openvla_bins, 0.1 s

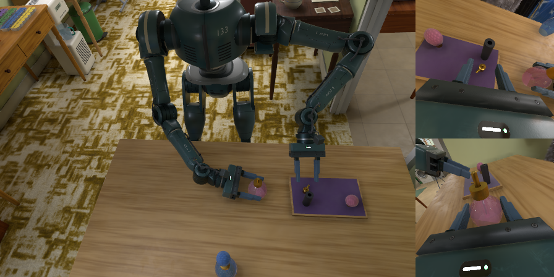R 180 176 990, 97 24 -5, -23 80 -56, 66. L 339 135 957, 2 100 1, -99 2 11, 50. Base. Camera 956, -11 -59 -80

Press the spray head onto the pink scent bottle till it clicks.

128 128 128 128 128 128 129 129 135 132 129 129 127 101 128 128 128
